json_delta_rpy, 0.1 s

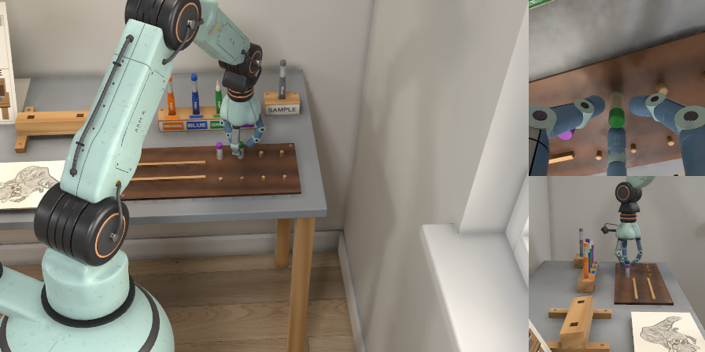R 501 -37 849, -1 1 -100, -31 -95 0, 27, tips 0 -21 147, 19 11 146, -19 11 147. Base. Camera -658 -606 2015, 65 29 -70, 41 -91 1

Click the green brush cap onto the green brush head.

{"arm": {"grip": 0.18, "thumb": {"thumb_x": 0.0, "thumb_y": 2.6, "thumb_z": 0.0}, "index": {"index_x": -2.0, "index_y": -1.1, "index_z": 0.0}, "middle": {"middle_x": 2.6, "middle_y": -1.6, "middle_z": -0.2}}}
